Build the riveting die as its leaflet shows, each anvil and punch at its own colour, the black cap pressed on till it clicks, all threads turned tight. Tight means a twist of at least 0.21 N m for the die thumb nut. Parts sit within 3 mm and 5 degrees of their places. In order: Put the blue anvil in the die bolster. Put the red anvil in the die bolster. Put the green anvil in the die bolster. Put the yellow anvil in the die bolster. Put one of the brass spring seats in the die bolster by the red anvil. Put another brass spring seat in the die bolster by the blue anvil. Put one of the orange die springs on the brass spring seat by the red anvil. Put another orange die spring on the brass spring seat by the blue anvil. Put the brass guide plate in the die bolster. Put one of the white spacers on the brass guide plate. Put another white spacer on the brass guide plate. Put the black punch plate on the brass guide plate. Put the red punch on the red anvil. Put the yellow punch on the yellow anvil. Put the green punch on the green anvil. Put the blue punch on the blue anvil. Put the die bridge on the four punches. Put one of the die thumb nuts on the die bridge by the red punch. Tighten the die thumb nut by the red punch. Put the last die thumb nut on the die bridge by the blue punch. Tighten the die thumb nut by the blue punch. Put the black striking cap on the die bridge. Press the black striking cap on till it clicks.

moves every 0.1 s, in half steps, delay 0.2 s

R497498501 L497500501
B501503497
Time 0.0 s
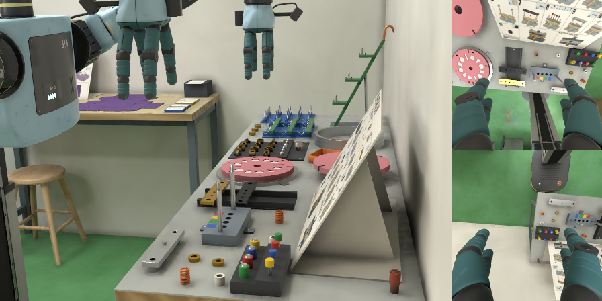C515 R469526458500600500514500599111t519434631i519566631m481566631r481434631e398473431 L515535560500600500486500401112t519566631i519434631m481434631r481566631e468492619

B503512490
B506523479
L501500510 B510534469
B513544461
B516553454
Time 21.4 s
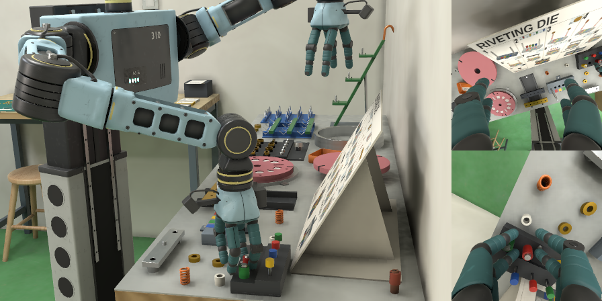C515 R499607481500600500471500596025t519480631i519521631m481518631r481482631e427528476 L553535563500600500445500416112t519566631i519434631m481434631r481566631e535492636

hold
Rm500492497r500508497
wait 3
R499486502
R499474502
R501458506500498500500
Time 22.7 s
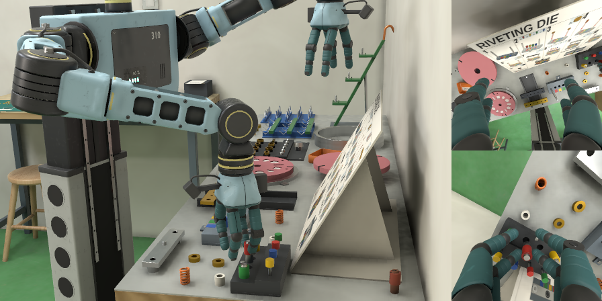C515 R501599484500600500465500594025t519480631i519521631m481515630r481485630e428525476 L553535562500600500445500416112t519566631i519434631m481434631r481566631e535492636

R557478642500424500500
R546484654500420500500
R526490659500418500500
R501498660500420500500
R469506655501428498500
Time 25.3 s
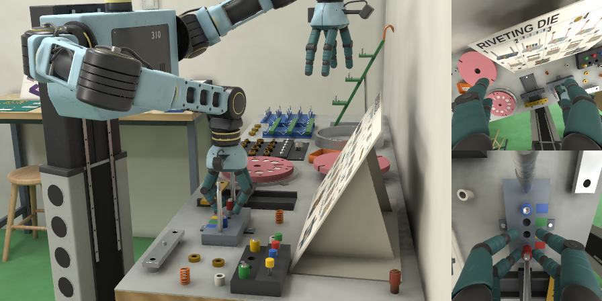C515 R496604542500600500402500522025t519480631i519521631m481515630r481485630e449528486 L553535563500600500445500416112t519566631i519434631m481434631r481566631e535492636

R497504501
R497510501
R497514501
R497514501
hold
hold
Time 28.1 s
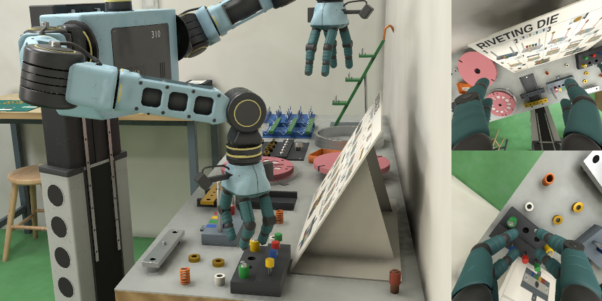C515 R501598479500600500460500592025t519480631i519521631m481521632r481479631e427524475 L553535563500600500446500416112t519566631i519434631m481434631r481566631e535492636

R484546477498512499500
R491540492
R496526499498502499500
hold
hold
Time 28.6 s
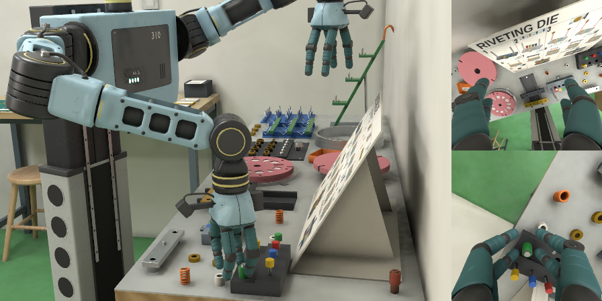C515 R497607472500600500471500596025t519480631i519521631m481521632r481479631e424528475 L553535562500600500445500416112t519566631i519434631m481434631r481566631e535492636

hold
R499498502
hold
Rm500493499r500505500
Rm500491498r500509498
Rm500491498
Rm500491497r500509497
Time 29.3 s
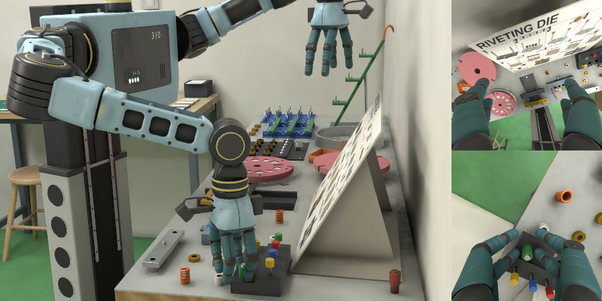C515 R497607472500600500471500596025t519480631i519521631m481516631r481483631e424528475 L553535563500600500445500416112t519566631i519434631m481434631r481566631e535492636

Rm500491497r500509497
hold
Rr500508497
hold
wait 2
R499488502
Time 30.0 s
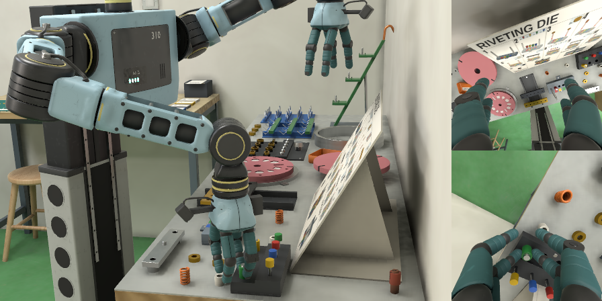C515 R497607472500600500471500596025t519480631i519521631m481515631r481485630e424528475 L553535563500600500445500416112t519566631i519434631m481434631r481566631e535492636

R499476502
R499460504500496500500
R501452510500486500500
R504454522500462500500
R510460536500434500500
R516468552500408500500
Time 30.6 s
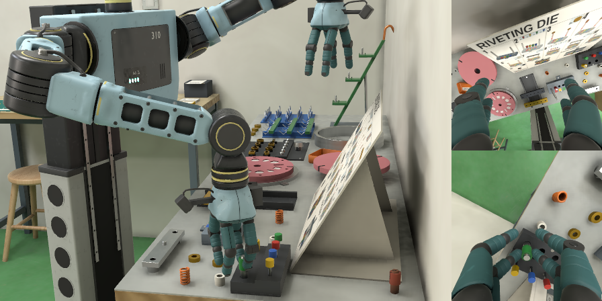C515 R497601473500600500467500594025t519480631i519521631m481515631r481485630e423525474 L553535562500600500445500416112t519566631i519434631m481434631r481566631e535492636

R518474563500390500500
R519480568499380502500e527486506
R517484569499374502500
R515488570500372500500
R514488569500372500500
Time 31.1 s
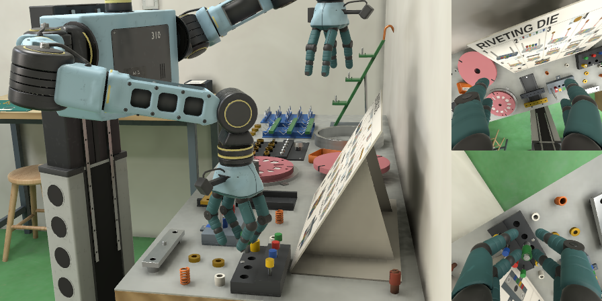C515 R501596483500600500415500552025t519480631i519521631m481515631r481485630e427523475 L553535563500600500446500416112t519566631i519434631m481434631r481566631e535492636

R513490571500372500500
R513492571500372500500
R512494573502372501500
R510494572502372501500
R507496572500372500500e534492513
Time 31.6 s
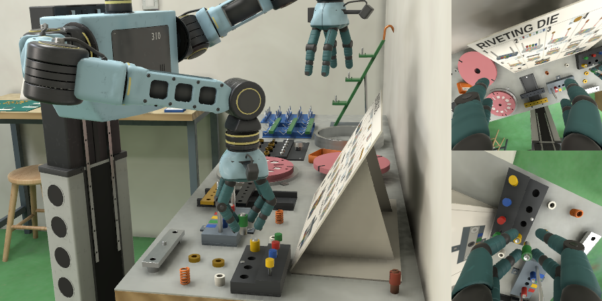C515 R504594497500600499406500466025t519480631i519521631m481515631r481485630e432523477 L553535563500600500445500416112t519566631i519434631m481434631r481566631e535492636

R504496573500372500500e530494513
R503498572500374500500e533496515
R502498573500374500500e535498516
R499498574502372501500
R496500574502372501500
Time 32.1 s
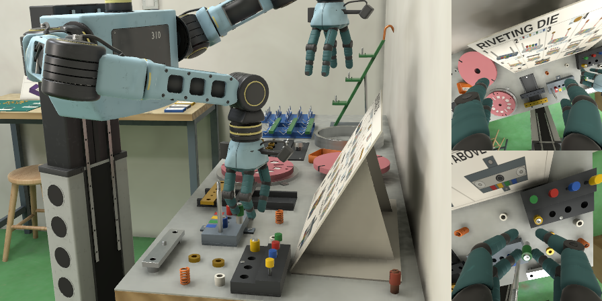C515 R505594512500600499467499405025t519480631i519521631m481515631r481485630e439522480 L553535563500600500445500416112t519566631i519434631m481434631r481566631e535492636

R490502575502372501500
R488504576500374500500
R479506578501374498500
R472510578500378500500
R461516570502392501500
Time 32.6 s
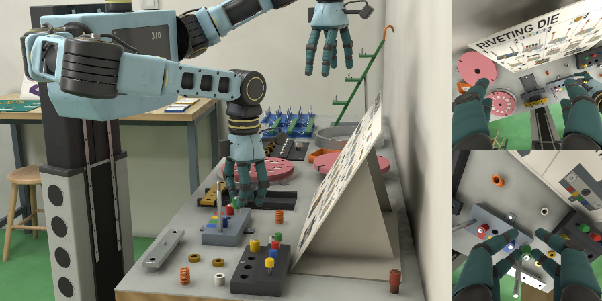C515 R504594527500600499553499415025t519480631i519521631m481515631r481485630e445522483 L553535563500600500445500416112t519566631i519434631m481434631r481566631e535492636

R456522559502412501500
R461528541502442501500
R472528524502468501500
R483522511
hold
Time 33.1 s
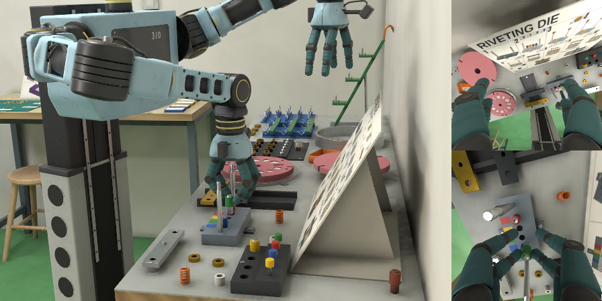C515 R497598539500600500593500464025t519480631i519521631m481515631r481485630e447524485 L553535563500600500445500416112t519566631i519434631m481434631r481566631e535492636

R496506502
hold
hold
hold
R497502501
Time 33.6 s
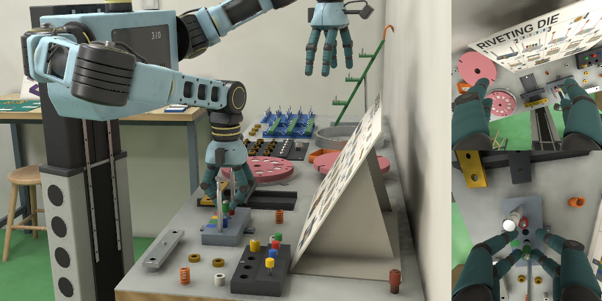C515 R496601540499600500595501468025t519480631i519521631m481515631r481485630e447525485 L553535563500600500445500416112t519566631i519434631m481434631r481566631e535492636

R498508499
R498512499
R498514499
R497512501
R497512501
hold
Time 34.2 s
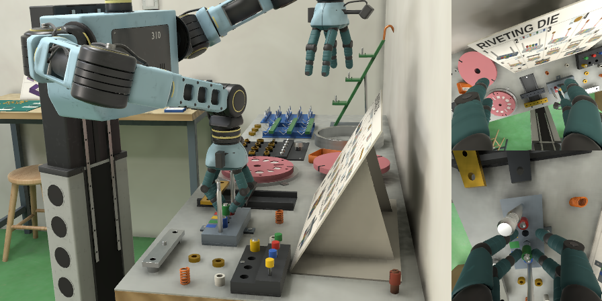C515 R496603539499600500595501467025t519480631i519521631m481515631r481485630e447527485 L553535563500600500445500416112t519566631i519434631m481434631r481566631e535492636

hold
hold
hold
R499504502
R499510502e505498503
R499514502
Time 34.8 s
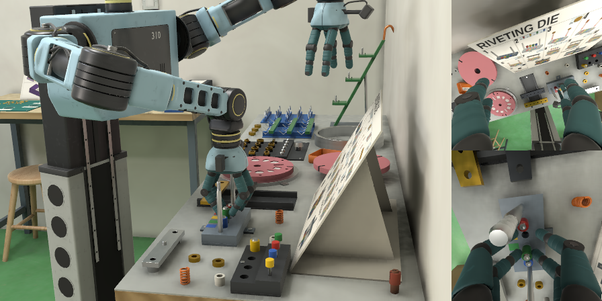C515 R496604539499600500595501467025t519480631i519521631m481515631r481485630e447527485 L553535563500600500445500416112t519566631i519434631m481434631r481566631e535492636

R497514501
hold
R497504501
hold
hold
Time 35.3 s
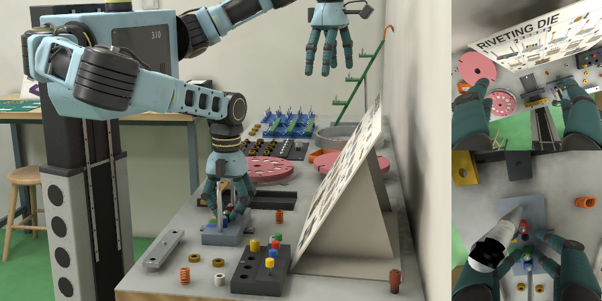C515 R496607539499600500595501467025t519480631i519521631m481515631r481485630e448527485 L553535563500600500445500416112t519566631i519434631m481434631r481566631e535492636

Rm500494498r500506498
R499496502m500498499r500502499
R497482501t500499500i500501500m500501500r500499500
R500466500498502499500i500501500m500501500r500499500
R514454493498514499500i500499500
R530450484500530500500i500499500
R542458470500562500500m500504500r500498500
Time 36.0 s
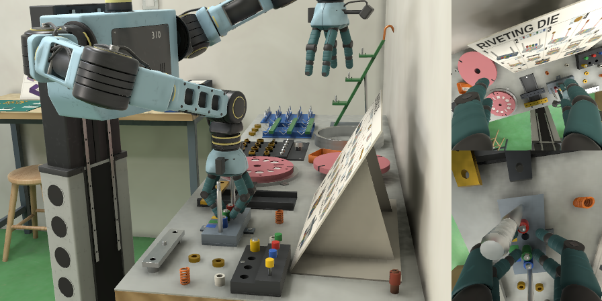C515 R496604539500600500594500467026t519479631i519522631m481516631r481484630e448525485 L553535563500600500445500416112t519566631i519434631m481434631r481566631e535492636

R544468460500590500500r500497501
R539478452500612500500t500501500r500496501
R531484451500622500500
R522488452498626499500
R516490455498628499500
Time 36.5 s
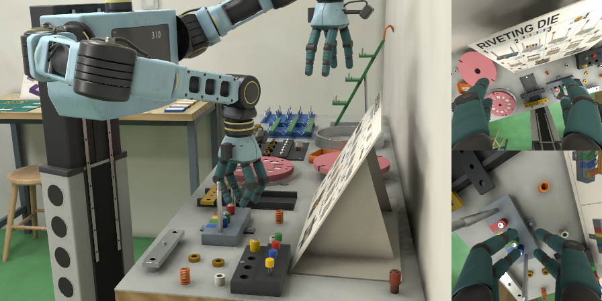C515 R504597533499600500565501424025t519479631i519521631m481520631r481481631e447524485 L553535563500600500445500416112t519566631i519434631m481434631r481566631e535492636

R510492456498628499500
R508494455498628499500e487494491
R503498456498628499500
R502498458498628499500
R499498458500630500500
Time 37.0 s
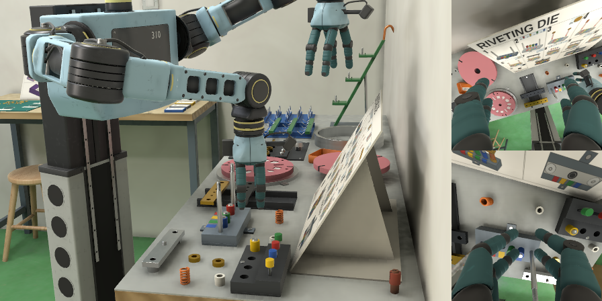C515 R508595523500600500482500402024t519480631i519521631m481520631r481480631e444524483 L553535563500600500446500416112t519566631i519434631m481434631r481566631e535492636

R497498457500630500500
R495500458500630500500
R493500459498628499500
R492502458498628499500
R491504460500628500500
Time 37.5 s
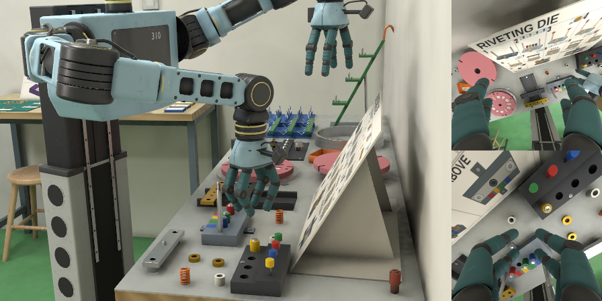C515 R508595515500600500411500454024t519480631i519521631m481520631r481480631e440524481 L553535563500600500445500416112t519566631i519434631m481434631r481566631e535492636

R488506461500630500500e479504491
R488506461500630500500e479500491
R488508461500628500500e481502492
R487512462500626500500e481502492
R487516465500620500500e484510494
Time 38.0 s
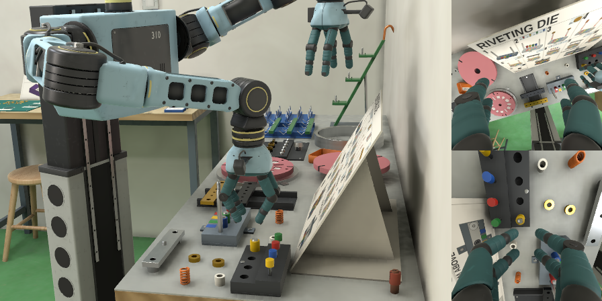C515 R506596506500600500409500541024t519480631i519521631m481520631r481480631e436525478 L553535563500600500445500416112t519566631i519434631m481434631r481566631e535492636

R485520468500608500500e484508494
R488534475500584500500e489518498
R489544483500558500500e497520501
R494546491500532500500
R497540498
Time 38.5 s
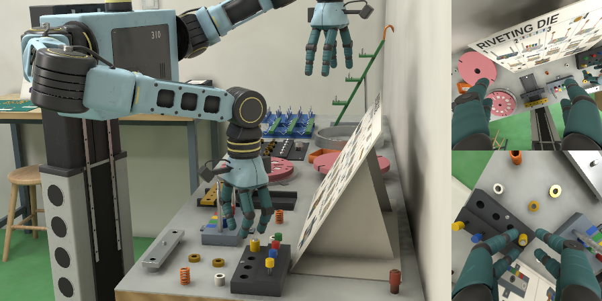C515 R504601499500600500461500592024t519480631i519521631m481520631r481480631e433527477 L553535563500600500445500416112t519566631i519434631m481434631r481566631e535492636

hold
R499512502498502499500
hold
hold
hold
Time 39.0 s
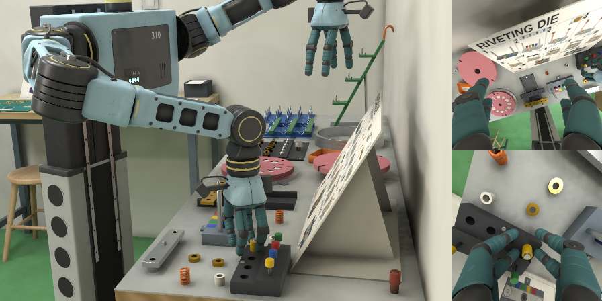C515 R503607499500600500471500596024t519480631i519521631m481520631r481480631e433529478 L553535563500600500445500416112t519566631i519434631m481434631r481566631e535492636

Rm500496501r500504501
Rm500491498r500509498
hold
Rm500491497r500509497
Rm500491497r500509497
hold
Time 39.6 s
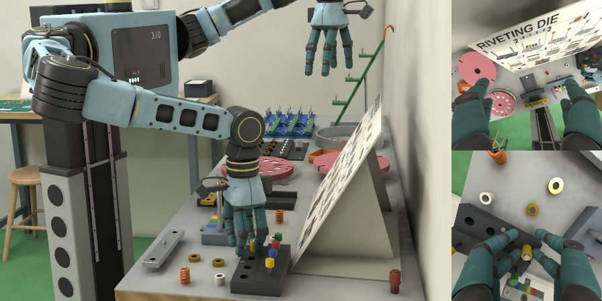C515 R503607499500600500471500596024t519480631i519521631m481515630r481485631e433529478 L553535563500600500445500416112t519566631i519434631m481434631r481566631e535492636

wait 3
R499488502
R499476502
R501464503
R503458509500496500500
R516458527500486500500
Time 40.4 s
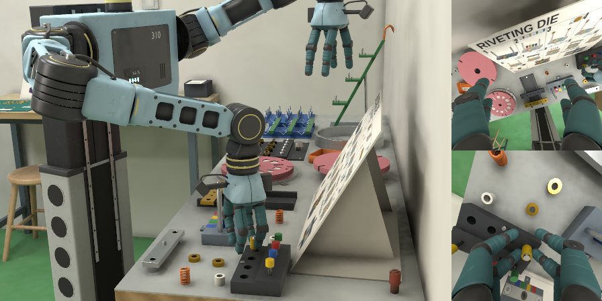C515 R503605499500600500471500596024t519480631i519521631m481515630r481485630e433528478 L553535563500600500445500416112t519566631i519434631m481434631r481566631e535492636

R526464551500474500500
R532466582500456500500
R531468605500440500500
R514470623500426500500
R492474627500416500500
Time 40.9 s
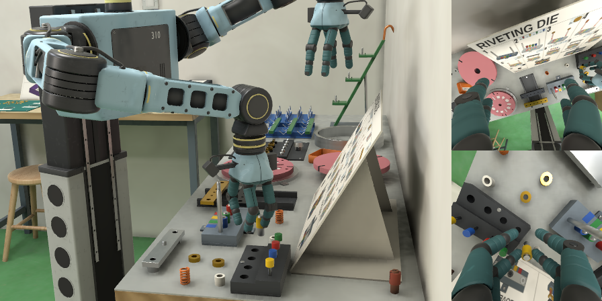C515 R508597510500600500451500587024t519480631i519521631m481515630r481485630e439526480 L553535562500600500445500416112t519566631i519434631m481434631r481566631e535492636

R460484620500412500500
R436494606502414501500e511490505
R422510580502428501500e497496498
R424524555502446501500
R444532533502466501500
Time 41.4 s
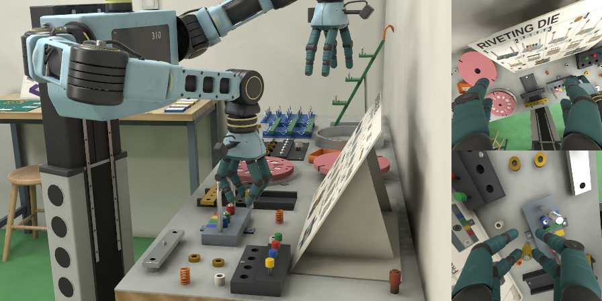C515 R501595532500600499412501547024t519480631i519521631m481515630r481485630e445525483 L553535563500600500445500416112t519566631i519434631m481434631r481566631e535492636

R466534515502482501500
R484524506
R493514503
hold
hold
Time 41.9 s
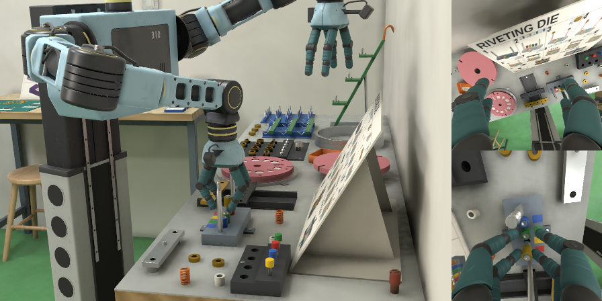C515 R494600536500600500405500532024t519480631i519521631m481515630r481485630e443527482 L553535563500600500445500416112t519566631i519434631m481434631r481566631e535492636

hold
R499504502
R499508502
R499512502
R497514501
R497514501
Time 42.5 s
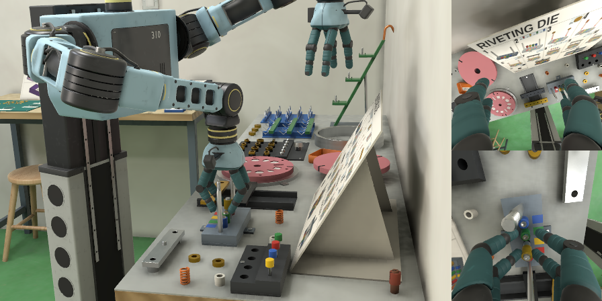C515 R494602536500600500405500533024t519480631i519521631m481515630r481485630e444528483 L553535563500600500445500416112t519566631i519434631m481434631r481566631e535492636

R497512501
hold
hold
hold
hold
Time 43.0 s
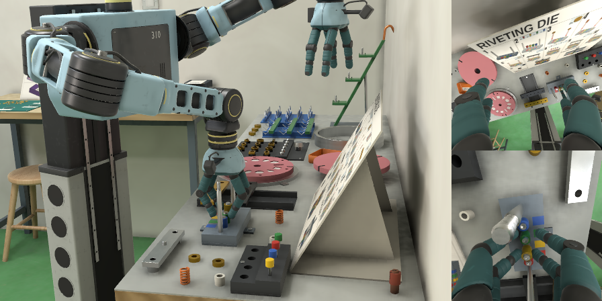C515 R494604536500600500405500533024t519480631i519521631m481515630r481485630e444529483 L553535563500600500445500416112t519566631i519434631m481434631r481566631e535492636

R497506501
R497510501
R497514501
R499514502
hold
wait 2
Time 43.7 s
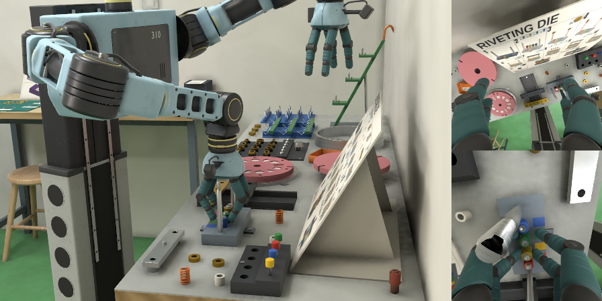C515 R494606536500600500405500533024t519480631i519521631m481515630r481485630e444530483 L553535563500600500445500416112t519566631i519434631m481434631r481566631e535492636

hold
Rm500494498r500506498
R499496502m500498499r500502499
R497480501t500499500i500501500m500501500r500499500
R500458500m500502500r500498500
R507422497
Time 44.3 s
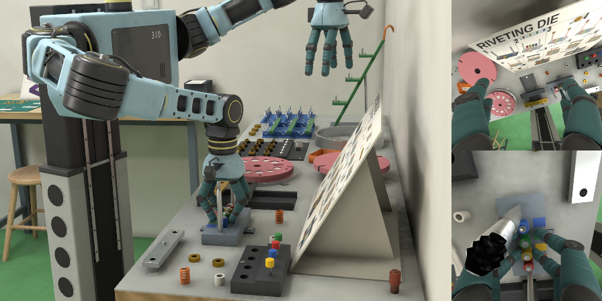C515 R494606537500600500405500533025t519480631i519521631m481516630r481484631e444530483 L553535563500600500445500416112t519566631i519434631m481434631r481566631e535492636

R517394492500502500500
R532378481500506500500m500503500r500497500
R539380466499512502500m500504501r500496501
R524402449499520502500
R496432437500528500500
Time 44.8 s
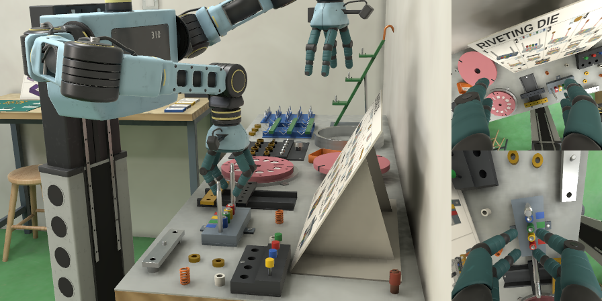C515 R499587534500600500406500535026t519479631i519522631m481519631r481481631e443521482 L553535563500600500445500416112t519566631i519434631m481434631r481566631e535492636

R459472432500536500500m500501500r500499500
R431508434500538500500i500499500
R426536448499532502500e422512469
R440552464499524502500e442516483
R462552482e466514489
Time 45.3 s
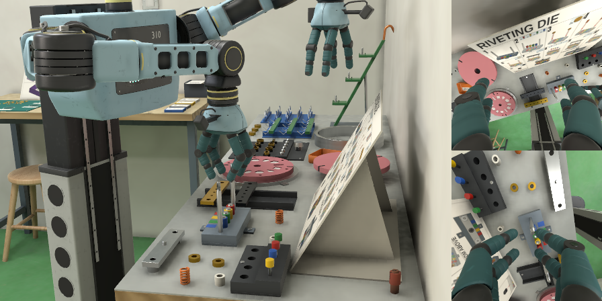C515 R492581521500600500417500555026t519479631i519521631m481521631r481479631e430519476 L553535563500600500445500416112t519566631i519434631m481434631r481566631e535492636

R478544493
R489526498
hold
R497504501
hold
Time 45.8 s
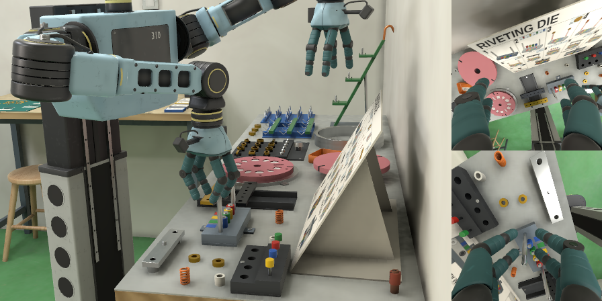C515 R487589519500600500420500560025t519479631i519521631m481521631r481479631e426522475 L553535563500600500445500416112t519566631i519434631m481434631r481566631e535492636

R499500502
hold
Rt500498501i500503501m500503501r500497501
Rt500487503i500513503m500513503r500487503
Rt500474503i500529503m500529503r500471503
Rt500464500i500538500m500539500r500463500
Rt500468497i500534497m500533497r500466497
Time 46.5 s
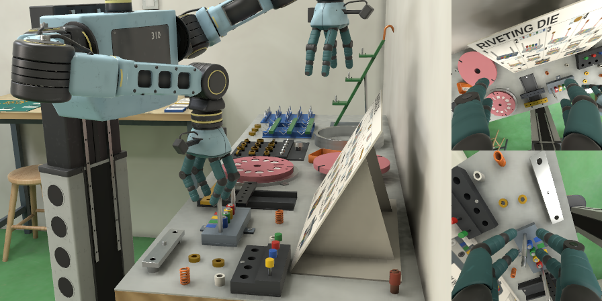C515 R487589519500600500420500560040t519471634i519527633m481527633r481473633e426522475 L553535563500600500445500416112t519566631i519434631m481434631r481566631e535492636

Rm500521496
hold
hold
hold
R497498501t500511500i500489500m500488500r500511500
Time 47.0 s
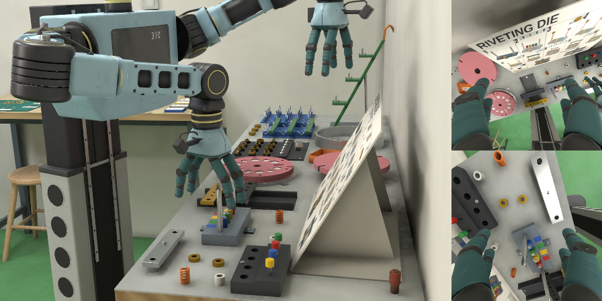C515 R487589519500600500420500560111t519435631i519565631m481565631r481435631e426522475 L553535563500600500445500416112t519566631i519434631m481434631r481566631e535492636

R497496498500502500500
R496498495500504500500t500510499i500489499m500489499r500511499
R496504492500506500500t500510499i500490499m500490499r500510499
R495510489500506500500t500511499i500490499m500489497r500510499
R493514488500506500500t500512493i500488494m500488491r500512494
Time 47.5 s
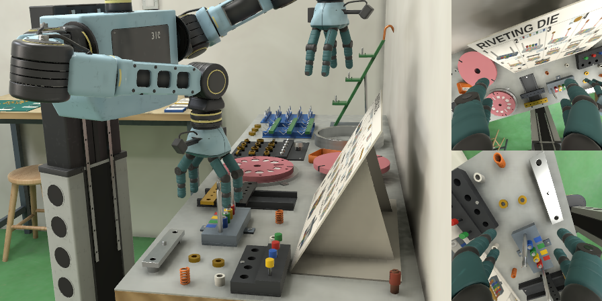C515 R487589518500600500421500561088t519448631i519553631m481552631r481447631e425522475 L553535563500600500445500416112t519566631i519434631m481434631r481566631e535492636

R492516487500506500500t500514486i500488488m500484485r500513488
R491520484500508500500t500516483i500483483m500484484r500517483
R491524482500510500500t500512486i500486485m500487487r500514485
R491530482498510499500t500509491i500489489m500491491r500511489
R490532479498512499500t500508495i500491493m500492495r500509493
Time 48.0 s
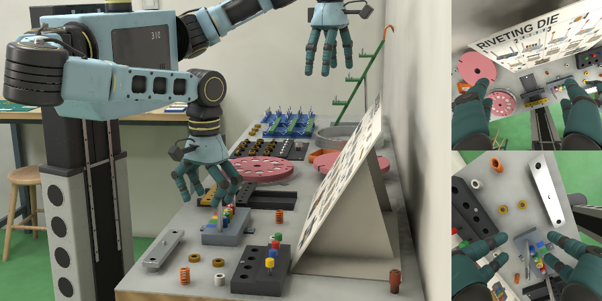C515 R486593515499600500424499565044t519471614i519531616m481530615r481469616e423523474 L553535563500600500445500416112t519566631i519434631m481434631r481566631e535492636

R490534479500512500500t500503498i500492496m500493497r500508496
R490534479500510500500t500503499i500498498m500498499r500502498
R491534482500510500500t500503500i500497499m500497499r500503499
R491530484498508499500t500502499i500497498m500497498r500503498
R491528484498508499500t500503498i500494497m500494497r500506497
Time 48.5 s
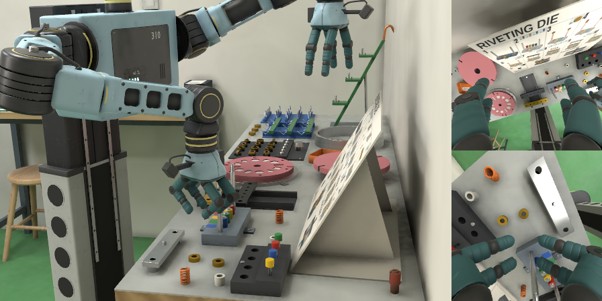C515 R484600510499600500429500571028t519478609i519523609m481522610r481477609e420526474 L553535563500600500445500416112t519566631i519434631m481434631r481566631e535492636

R492526487500508500500t500501499i500498499m500498499r500502499
R493524488t500503499i500497499m500497499r500503499
R494524491500506500500t500500502i500501502m500502502r500498502
R494522494t500499501
R496518495
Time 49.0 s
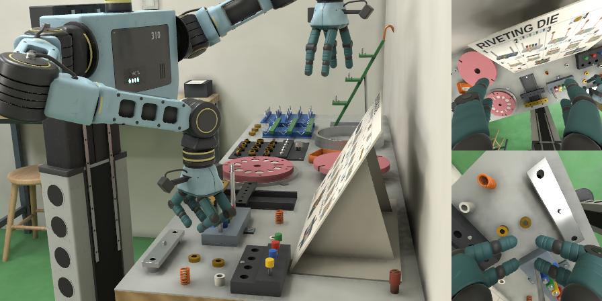C515 R483606507499600500433500574021t519481608i519518608m481518608r481482608e418528474 L553535563500600500445500416112t519566631i519434631m481434631r481566631e535492636

R498516496499502497500
R498512499
R497512501500502500500
R499508502
R499506502
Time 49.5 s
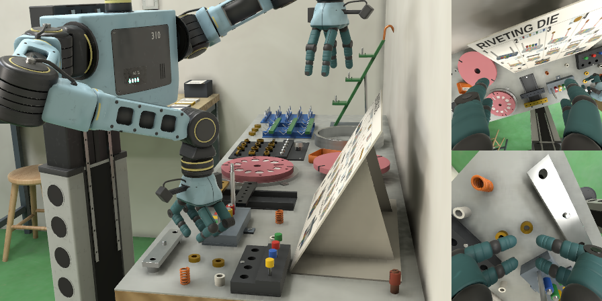C515 R483609506500600500434500575023t519480609i519520609m481520609r481480609e418529474 L553535563500600500445500416112t519566631i519434631m481434631r481566631e535492636

hold
R499502502
hold
hold
hold
R499516502
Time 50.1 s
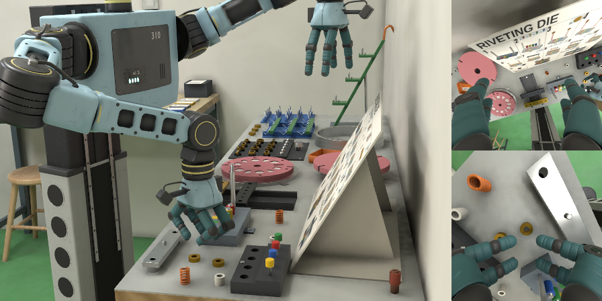C515 R483610506500600500434500575023t519480609i519520609m481520609r481480609e418530474 L553535563500600500445500416112t519566631i519434631m481434631r481566631e535492636

R499532502
R499540502
R497536501
R497526501
R497518501
hold
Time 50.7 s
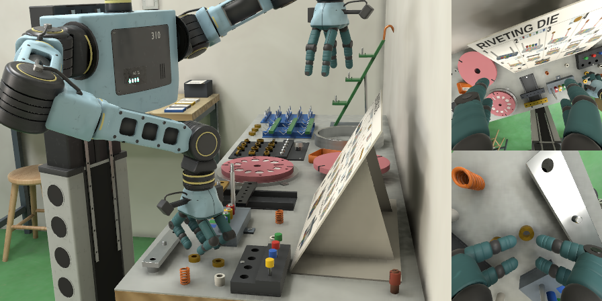C515 R483616506499600500434500575023t519480609i519520609m481520609r481480609e420532475 L553535563500600500445500416112t519566631i519434631m481434631r481566631e535492636

hold
hold
hold
Rt500505500i500495500m500495500r500505500
hold
Ri500495500m500495500r500505500
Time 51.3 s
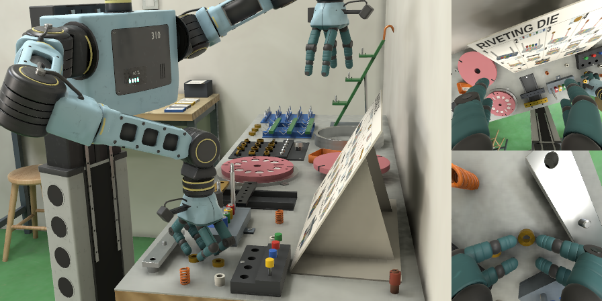C515 R482618506500600500434500575022t519481609i519519609m481519609r481480609e420533475 L553535563500600500445500416112t519566631i519434631m481434631r481566631e535492636

Rt500505500i500495500m500495500r500505500
Rt500500501i500500499m500495500r500505500
Rt500499500m500495500r500505500
Rm500495500r500505500
Rm500495500r500505500
